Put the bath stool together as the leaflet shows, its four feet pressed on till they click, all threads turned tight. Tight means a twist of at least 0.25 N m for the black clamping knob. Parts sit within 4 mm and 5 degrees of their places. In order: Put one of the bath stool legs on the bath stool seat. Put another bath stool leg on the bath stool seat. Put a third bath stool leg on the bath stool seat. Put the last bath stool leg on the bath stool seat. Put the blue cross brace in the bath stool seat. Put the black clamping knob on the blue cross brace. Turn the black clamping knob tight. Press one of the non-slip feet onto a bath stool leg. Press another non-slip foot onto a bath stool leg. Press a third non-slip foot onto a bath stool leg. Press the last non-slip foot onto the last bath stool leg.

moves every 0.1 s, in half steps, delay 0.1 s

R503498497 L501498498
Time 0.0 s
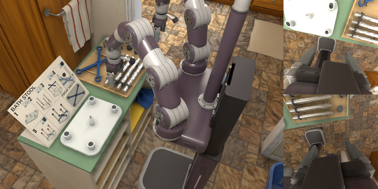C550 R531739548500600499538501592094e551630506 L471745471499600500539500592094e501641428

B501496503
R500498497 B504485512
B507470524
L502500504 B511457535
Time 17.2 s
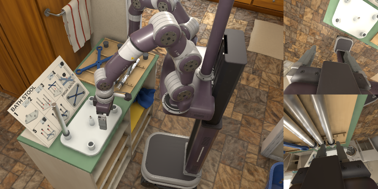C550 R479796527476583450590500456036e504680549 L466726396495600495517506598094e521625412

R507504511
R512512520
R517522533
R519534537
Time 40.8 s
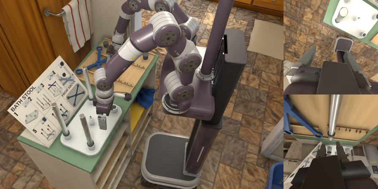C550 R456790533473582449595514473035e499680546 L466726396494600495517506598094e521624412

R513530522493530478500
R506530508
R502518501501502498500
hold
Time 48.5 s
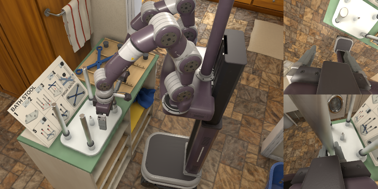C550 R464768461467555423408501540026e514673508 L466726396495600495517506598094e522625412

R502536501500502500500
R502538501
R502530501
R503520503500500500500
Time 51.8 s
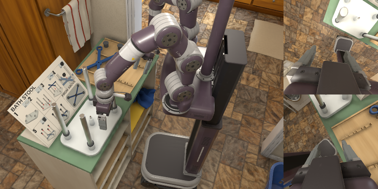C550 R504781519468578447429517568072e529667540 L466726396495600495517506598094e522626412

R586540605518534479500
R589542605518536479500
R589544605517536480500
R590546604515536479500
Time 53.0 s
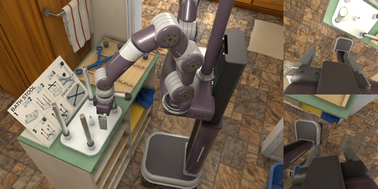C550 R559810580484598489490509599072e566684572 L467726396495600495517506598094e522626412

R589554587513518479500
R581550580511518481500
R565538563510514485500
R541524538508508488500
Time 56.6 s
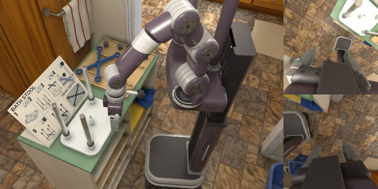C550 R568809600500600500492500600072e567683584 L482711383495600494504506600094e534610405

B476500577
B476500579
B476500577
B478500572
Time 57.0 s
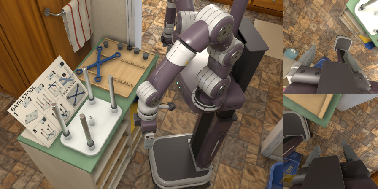C550 R547809595500600500471500596072e549683580 L511711365497600493482506598094e557610398

B479500565
B483501555
B486501544
B491500531
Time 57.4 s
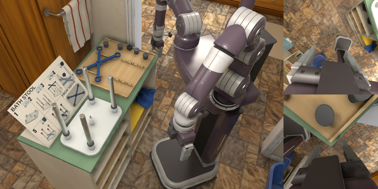C550 R531809588500600500453500588072e535683573 L539711355498600493464506593094e577610396

B495500516
B498500506
B500500502
B500499503
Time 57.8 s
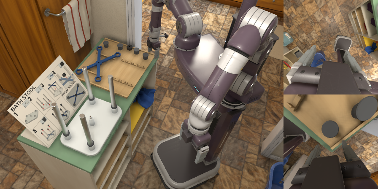C550 R525809585500600500448500585072e531683571 L548711353498600493458506591094e584610396

B500498505
B500497508
B500497510
B500497511
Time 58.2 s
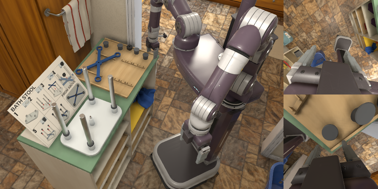C550 R523809585500600500447500585072e529683570 L549711352498600493457506590094e584610397

B499497512
B499496514
B499495516
B500495517
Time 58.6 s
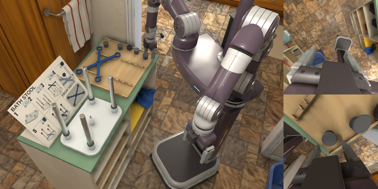C550 R519809583500600500444500583072e525683569 L552711352499600493454506589094e586610398

B500495517
B500495518
L500500497 B499495518
B499495518
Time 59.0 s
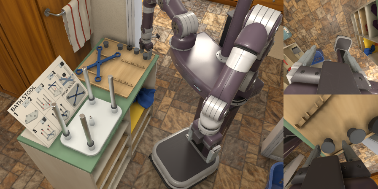C550 R512809582500600500440500580072e519683568 L557711353499600493449506586094e589610400

R501498498 B499495518
B500495517
B500495517
B500495516
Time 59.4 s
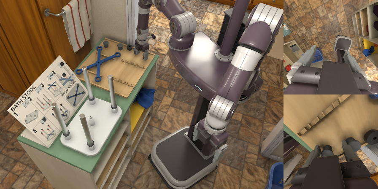C550 R505809579500600500436500576072e513683566 L562711353499600492445506583094e591610402

B499496516
B499496514
B500496513
B500497511
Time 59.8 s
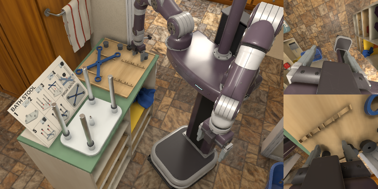C550 R499809577500600500432500573072e508683564 L566711353500600493441506581094e594610403

B500498509
B500498507
B500498506
hold
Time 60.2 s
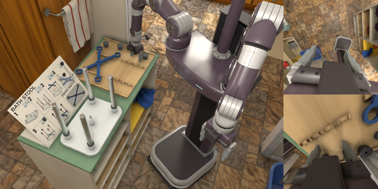C550 R496809575500600500430500572072e505683563 L569711354500600493439506579094e595610404

B500499502
hold
hold
B500500501
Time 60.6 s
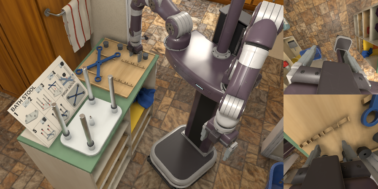C550 R495809575500600500430500571072e504683562 L570711354500600492439506579094e595610405

B499500502
B499499503
B500499503
B500499504
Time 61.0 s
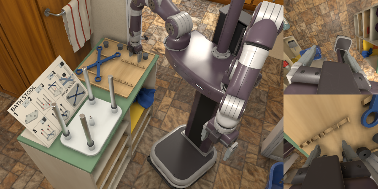C550 R494809575500600500429500571072e503683562 L570711354500600493438506578094e595610405

B500499505
B500498505
B500498505
B500498506
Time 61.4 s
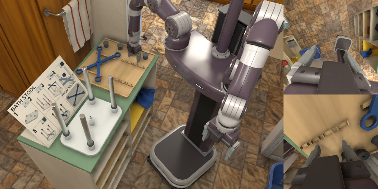C550 R492809574500600500428500570072e502683561 L571711354500600493437506578094e596610406

B500499507
B500498507
B499498507
B499498508
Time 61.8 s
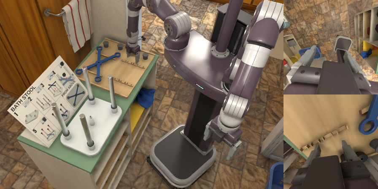C550 R490809573500600500427500568072e500683560 L573711355500600492436506576094e597610406

B500498508
B500497508
B500497508
B500498509
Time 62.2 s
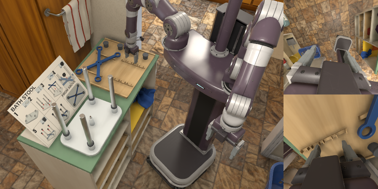C550 R488809571500600499425500567073e497683559 L575711355500600493434506575094e598610408

B500498510
R498498499502502501500 B500497510
B500497509
B499497509
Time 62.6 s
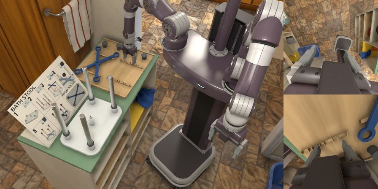C550 R484809569500600500424500565073e494683558 L578711356501600493432506573094e599610409

B499497510
B500497510
B500498509
R497498500 B500498509
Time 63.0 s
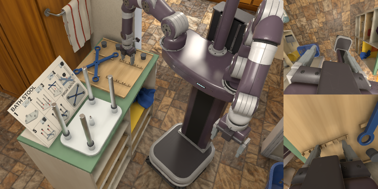C550 R481809567500600500422500563073e491683556 L581711357501600493430506571094e600610410

B500497509
B500497509
B499498508
B499498508
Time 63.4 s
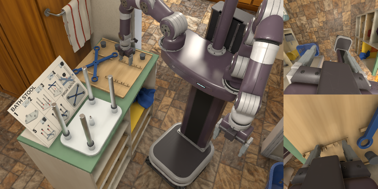C550 R478809566500600500421500561073e489683554 L583711357501600493428506569094e601610411

B500498508
B500497508
B500498507
B500498507
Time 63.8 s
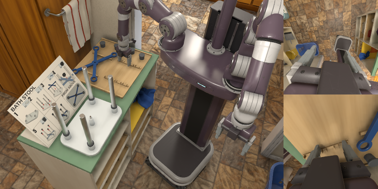C550 R476809564500600500419500559073e486683553 L585711358501600493427506568094e602610412

B500498506
B499498506
B499499505
B500499505
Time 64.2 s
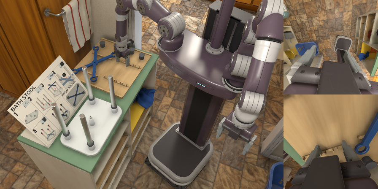C550 R473809563500600500418500558072e484683552 L586711359501600493425506566094e602610413

B500499504
B500499504
hold
B500499502
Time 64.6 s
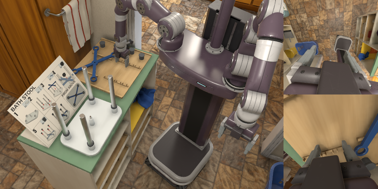C550 R472809562500600500418500557072e483683551 L588711359501600493425506565094e603610414

B500499502
hold
B500500501
B500497510
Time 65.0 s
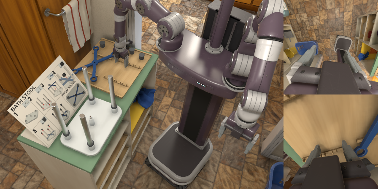C550 R471809561500600500417500556072e483683550 L588711359501600493424506565094e603610414

B499492526
B499488542
B499486550
B499487546
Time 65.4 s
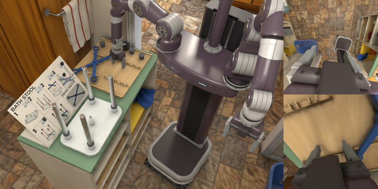C550 R464809555499600500414499551072e476683546 L595711361502600493420506560094e605610418

B499491531
hold
hold
hold
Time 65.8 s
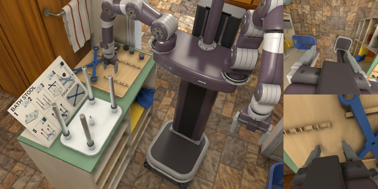C550 R454809547500600500409500542072e467683538 L602711366503600493415506552094e608610423

hold
hold
R489492509
R477482517
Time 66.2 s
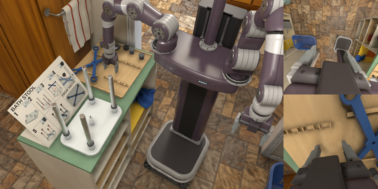C550 R455809546500600500409500542072e468683538 L603711366503600493415506552094e608610423

R459466533
R444452544500502500500
R429442558
R425444560
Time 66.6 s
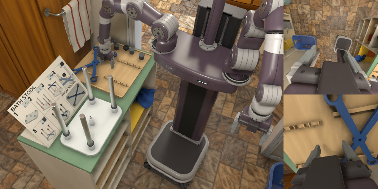C550 R446803553500600500410500543072e467680539 L602711366503600493415506552094e608610423

R429454555
R443472546
R468498525
R489516509
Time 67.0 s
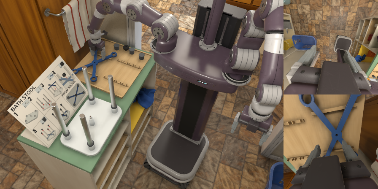C550 R432794564500600500410500543072e467681540 L602711366503600493415506552094e608610423

R501516498
hold
hold
hold
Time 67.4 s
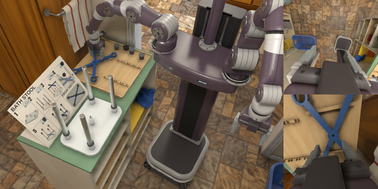C550 R431797566500600500410500543072e467685540 L602711366503600493415506552094e608610423

hold
R495506496500502500494
R488516492501502498484
R479530487501502498500
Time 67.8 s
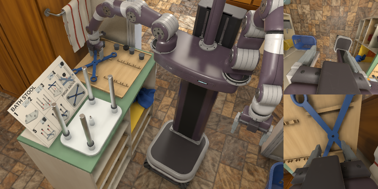C550 R430798565500600500410500544056e466686540 L602711366503600493415506552094e608610423

R473540485500502500500
R482544487
R492542494
R500534500
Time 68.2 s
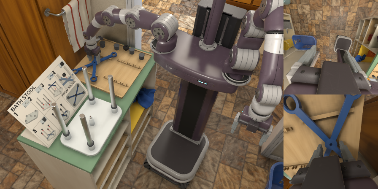C550 R425806563501600500411501545056e465697537 L602711366503600493415506552094e608610423

R503524500
R503512500
hold
hold
